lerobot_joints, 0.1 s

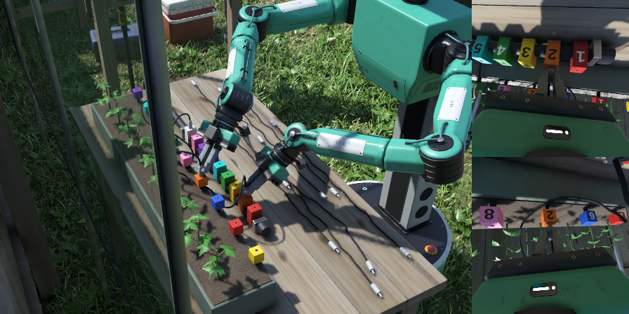R joints 92 5 -101 63 62 -47 51, 817 92 160, 66 27 -70, -38 92 0, 11. L joints 81 41 -97 102 39 -55 68, 710 157 87, 70 -14 -70, 20 98 0, 11. Torso joints 592. Base. Camera 1282 1195 1123, -36 -70 -61, -88 47 -1
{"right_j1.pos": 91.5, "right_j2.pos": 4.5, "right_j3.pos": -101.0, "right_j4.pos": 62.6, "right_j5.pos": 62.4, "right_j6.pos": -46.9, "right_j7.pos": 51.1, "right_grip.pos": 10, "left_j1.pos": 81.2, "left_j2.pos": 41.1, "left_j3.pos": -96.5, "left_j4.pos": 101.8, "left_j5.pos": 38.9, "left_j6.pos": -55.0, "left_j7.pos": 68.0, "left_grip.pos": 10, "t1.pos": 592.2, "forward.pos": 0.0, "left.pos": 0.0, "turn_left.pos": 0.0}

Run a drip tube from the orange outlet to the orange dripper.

{"right_j1.pos": 89.8, "right_j2.pos": 2.9, "right_j3.pos": -101.2, "right_j4.pos": 59.0, "right_j5.pos": 65.7, "right_j6.pos": -47.4, "right_j7.pos": 47.3, "right_grip.pos": 0, "left_j1.pos": 80.3, "left_j2.pos": 39.7, "left_j3.pos": -97.5, "left_j4.pos": 99.0, "left_j5.pos": 41.8, "left_j6.pos": -54.1, "left_j7.pos": 66.0, "left_grip.pos": 0, "t1.pos": 588.8, "forward.pos": 0.0, "left.pos": 0.0, "turn_left.pos": 0.0}
